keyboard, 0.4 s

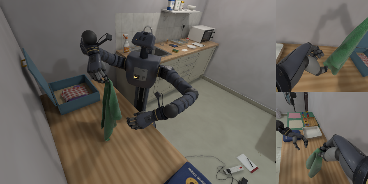R -130 383 567, 42 91 -1, -2 0 -100, 0, tips 14 43 124, 22 52 126, 3 50 125, -13 47 121, -27 49 110. L 17 574 494, -56 62 55, 70 0 71, 37, tips 15 -21 125, 20 -73 126, 4 -73 125, -13 -73 121, -28 -75 109. Base. Camera 1690, 5 62 78, 100 -9 0

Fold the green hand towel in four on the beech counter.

L> d2 s1 x1
